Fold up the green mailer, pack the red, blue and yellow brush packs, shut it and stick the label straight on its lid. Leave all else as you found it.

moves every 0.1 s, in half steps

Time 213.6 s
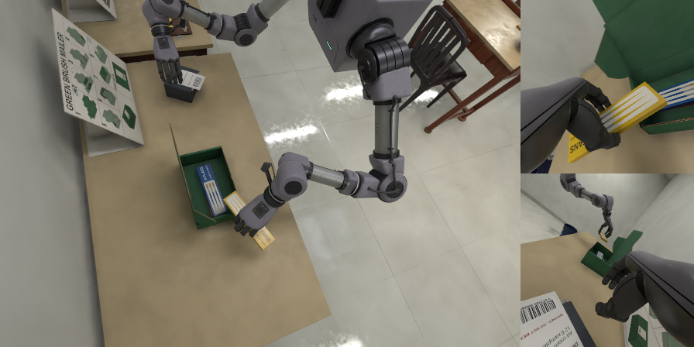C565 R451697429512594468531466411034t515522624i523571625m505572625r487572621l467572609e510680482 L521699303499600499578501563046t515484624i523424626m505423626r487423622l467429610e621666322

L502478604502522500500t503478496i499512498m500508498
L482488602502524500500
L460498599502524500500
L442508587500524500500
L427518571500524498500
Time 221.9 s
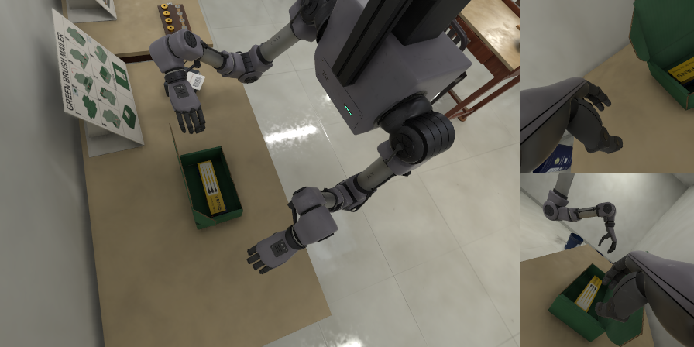C565 R476684372517594470543466416034t515522624i523571625m505572625r487572621l467572609e516685439 L533697276500600500589500546061t515491624i524415626m505415626r486416622l464415610e608697323

hold
R492484502496510490500t500498500i500502500m500501500r500502500l500502500 L492506512502516502500t500499500i500499500m500501500r500501500
R484468506494522480500t500495500i500505500m500505500r500505500l499505500 L485514526504532504500t500496500i500502500m500505500r500504500l501503500
R478464510492528476500t500491500i501508500m500508500r499508500l499507500 L483516534504540506500t500495500r500505500l501504500
R480470508489528474500t500490500i501510500m500510500r499510500l498509500 L483514534504540506500t500495500m500505500r500505500
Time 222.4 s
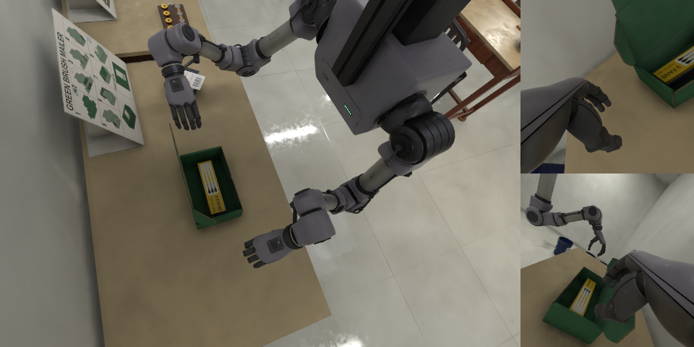C565 R473679372523591464528459413044t515518624i523576625m505576625r487577621l466577609e514682446 L530700280498600502596502530055t515488624i524417626m505419626r486419622l465418610e610697321

R482478508489528474500 L487512532504540508500t500496500i500503500m500506500r500505500l501503500
R482482508491528474500t500496500l499504500 L489510532506538508500t500496500m500506500r500505500l501503500
R482488510492528476500 L493508534506538510500t500496500i500504500m500506500r500506500l501503500
R482492512490528476500 L493506536506538512500t500496500i500505500m500506500r501506500l501503500
R482496512490528476500 L497504536506538514500t500496500i499506500m500506500r501506499l501503500
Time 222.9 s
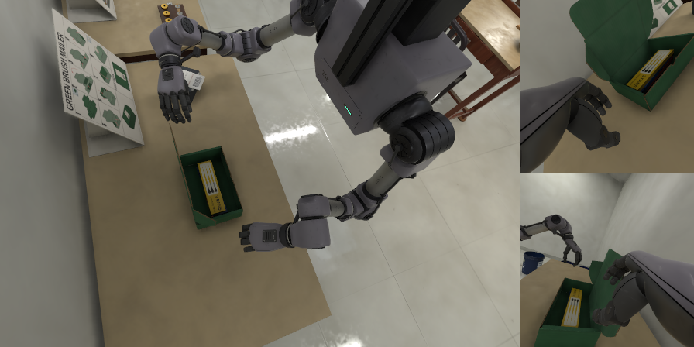C565 R469674374531581450496449414058t515510624i524583625m505583625r486584621l464584609e515678460 L527702289492599508600509495042t515482624i523422626m505428626r487428622l466423610e617696315

R482500512492526476500 L499500536508538514500t500496500i499506500m500506500r501506500l501503500
R482504510492526476500 L499498538508536516500t500496500i499507500m500506500r500506500l501503500
R482506510490528476500 L499496538508534518500t500496500i499507500m500506500r500505500l501503500
R480510514489528474500 L501496544508536520500t500495500i499508500m500506500r501506500l501503500
R480514512492528476500 L503494544510534520500t500495500i499508500m500506500r500506500l501504500
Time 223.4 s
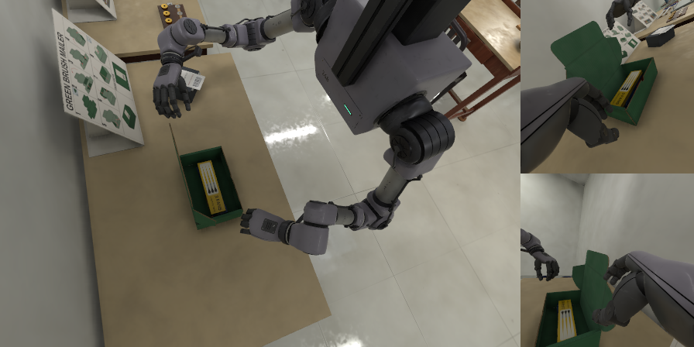C565 R464674377534568436464446424058t515510624i524583625m505583625r486584621l464584609e520675471 L527701300482597518590524464025t515476625i522433626m505438626r488437622l467428610e626692306

R478516510492528476500 L501492546510532520500t500495500i499508500m500506500r500505500l501504500
R478518508492528476500 L501490550512532522500t500495500i499508499m500506499r501506500l501504500
R476520510492528476500 L501490554512532524500t500495500i499508499m500506499r501506500l501506500
R476522506490526476500 L503490554513528526500t500495500i499507500m500506500r501506500l501506500
R474524507490526476500 L501490560515526526500t500495500i499505500r500505500l501506500
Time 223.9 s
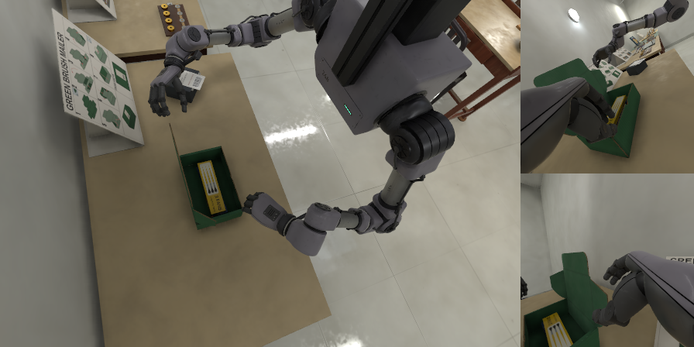C565 R458679379530555422435452441058t515510624i524583625m505583625r486584621l464584609e525675475 L527699314470589534570545444007t515468625i521445626m505447625r489446622l468436610e630691304

R472524505492528476500 L499490564517526526500t500495500i500505500l501507499
R470524505492528476500 L495488570517526528500t500494500l501507499
R468524503492528476500 L495488568517522528500t500494500l501506500
R466526501492528476500 L495494544512514518500t500494500l501504500
R464526497492528476500 L494500516t500495498i500503498m500501499l501504500
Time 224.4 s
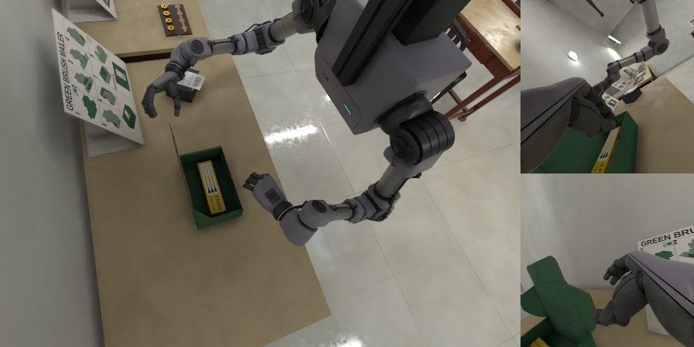C565 R449685380521543412414465463058t515510624i524583625m505583625r486584621l464584609e531680472 L525696331460576552546565440000t515460625i521449626m505450626r489449622l470445609e628694315

R460526493492528476500 L474510499t501489496i499506497m500503498
R458524493492528476500 L448520495t501493497i500504498m500502499
R452522493492528476500 L432524497t501496499i500503499m500501500
R454518491492526478500 L432524497
R474512491496516486500 L436524495
